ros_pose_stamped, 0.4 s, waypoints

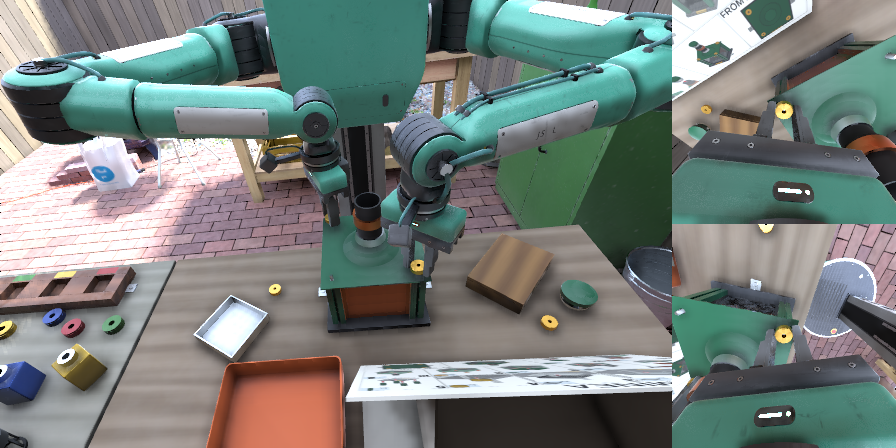R 402 -67 972, 0 0 -100, -93 -38 0, 25. L 548 79 973, 0 0 -100, -62 -78 0, 25. Base. Camera 912 -6 1392, -75 -8 -65, 0 99 -12
right_pose: {position: {x: 0.4021, y: -0.0673, z: 0.9724}, orientation: {x: -0.830, y: 0.558, z: 0.001, w: 0.001}}
right_gripper: {position: 0.0247}
left_pose: {position: {x: 0.5477, y: 0.0786, z: 0.9728}, orientation: {x: 0.944, y: -0.330, z: -0.001, w: 0.000}}
left_gripper: {position: 0.0246}
base: {forward: 0.0000, left: 0.0000, turn_left: 0.000}

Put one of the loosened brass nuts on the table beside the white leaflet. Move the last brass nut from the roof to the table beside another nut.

right_pose: {position: {x: 0.4022, y: -0.0675, z: 0.9741}, orientation: {x: -0.986, y: 0.165, z: 0.000, w: 0.002}}
right_gripper: {position: 0.0000}
left_pose: {position: {x: 0.5478, y: 0.0784, z: 0.9750}, orientation: {x: 0.996, y: 0.093, z: -0.003, w: 0.000}}
left_gripper: {position: 0.0003}
base: {forward: 0.0001, left: -0.0001, turn_left: 0.000}
